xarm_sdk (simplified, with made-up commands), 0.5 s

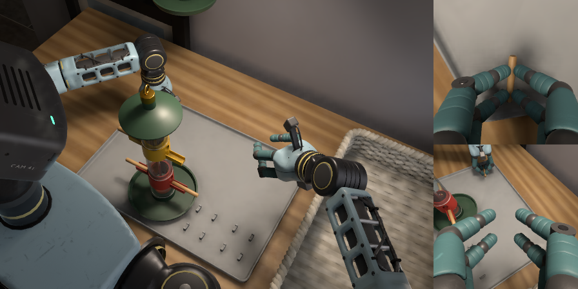R 462 -169 218, 36 70 -61, 89 -46 -1, 23, tips 18 -20 131, 19 20 131, -19 19 131, -19 -20 131. L 543 201 20, 0 0 -100, -98 22 0, 2, tips 18 17 130, 19 -2 129, -19 -2 130, -19 15 130. Base. Camera -49 -355 970, 50 31 -81, 54 -84 1
right.set_servo_cartesian([461.9, -168.8, 218.1, -179.1, -52.1, 61.9])
right.set_gripper_position(175)
right.move_thumb(18.4, -19.6, 131.1)
right.move_index(18.6, 19.5, 131.1)
right.move_middle(-18.6, 18.9, 131.2)
right.move_ring(-18.6, -19.6, 131.1)
left.set_servo_cartesian([542.6, 200.8, 19.7, -179.9, 0.2, -102.5])
left.set_gripper_position(17)
left.move_thumb(18.5, 16.7, 130.2)
left.move_index(18.6, -1.7, 128.7)
left.move_middle(-18.6, -2.5, 130.0)
left.move_ring(-18.6, 15.4, 130.1)
base.move(0.0, 0.0, 0.0)

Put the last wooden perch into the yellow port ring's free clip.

right.set_servo_cartesian([474.0, -118.7, 215.0, -179.1, -55.3, 65.9])
right.set_gripper_position(176)
right.move_index(18.6, 20.0, 131.1)
right.move_middle(-18.6, 19.3, 131.3)
right.move_ring(-18.6, -19.7, 131.1)
left.set_servo_cartesian([523.0, 212.5, 65.8, -179.6, -10.4, -96.6])
left.set_gripper_position(68)
left.move_thumb(18.6, 20.3, 130.2)
left.move_index(18.6, -9.6, 129.2)
left.move_middle(-18.6, -10.3, 130.2)
left.move_ring(-18.6, 19.1, 130.1)
base.move(0.0, 0.1, 0.0)
